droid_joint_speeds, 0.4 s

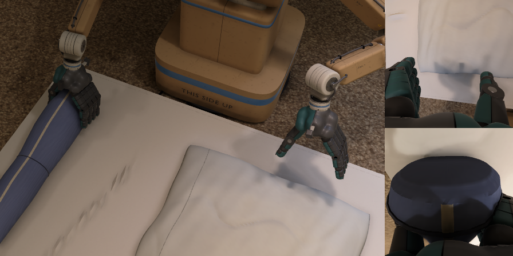R joints 16 38 97 32 -64 -80, 540 -418 136, 33 1 -94, 1 100 1, 133, tips 0 -79 186, 43 79 185, 14 79 185, -14 79 185, -43 79 185. L joints 11 61 129 34 -84 125, 510 430 318, 35 20 -92, 1 -98 -21, 156, tips 0 97 180, 43 -93 183, 14 -93 183, -14 -93 183, -43 -93 183. Torso joints 9. Camera 1447 353 1673, -54 -18 -82, -38 92 5

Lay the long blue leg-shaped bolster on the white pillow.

[-0.28, 0.23, 0.51, -0.05, 0.20, 0.34, 0.26, 0.000, 0.002, -0.002, 0.000, -0.003, -0.001, 0.000, -0.003, -0.001, 0.000, -0.003, -0.001, 0.000, -0.002, -0.001, 0.00, 0.00, 0.00, 0.00, 0.00, 0.00, 0.00, 0.000, 0.000, 0.000, 0.000, 0.000, 0.000, 0.000, 0.000, 0.000, 0.000, 0.000, 0.000, 0.000, 0.000, 0.000, 0.001]
